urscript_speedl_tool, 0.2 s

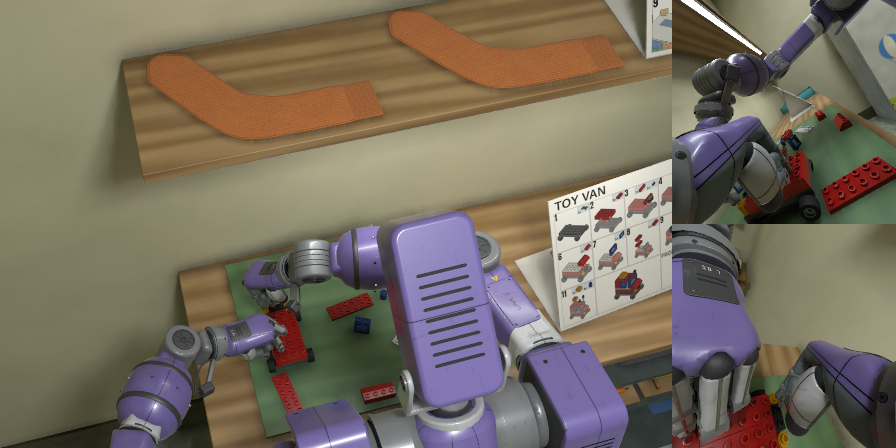R -143 1504 905, 0 100 0, -92 0 40, 0, tips 21 45 81, 17 47 124, 6 43 74, -10 40 67. L -111 1507 805, 42 88 21, -79 47 -39, 0, tips 21 -44 80, 17 -48 125, 6 -44 74, -10 -40 66. Base. Camera 2361, 0 81 59, 100 0 0

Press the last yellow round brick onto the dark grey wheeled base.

speedl(in_tool([-0.001, -0.002, 0.011, 0.00, 0.00, 0.00]), a=5) # right
rq_move(255) # right
set_thumb([0.000, 0.000, 0.000]) # right
set_index([0.000, 0.000, 0.000]) # right
set_middle([0.000, 0.000, 0.000]) # right
set_ring([0.000, 0.000, 0.000]) # right
speedl(in_tool([0.000, 0.000, 0.000, 0.00, 0.00, 0.00]), a=5) # left
rq_move(255) # left
set_thumb([0.000, 0.000, 0.000]) # left
set_index([0.000, 0.000, 0.000]) # left
set_middle([0.000, 0.000, 0.000]) # left
set_ring([0.000, 0.000, 0.000]) # left
set_base([0.000, 0.000, 0.00])
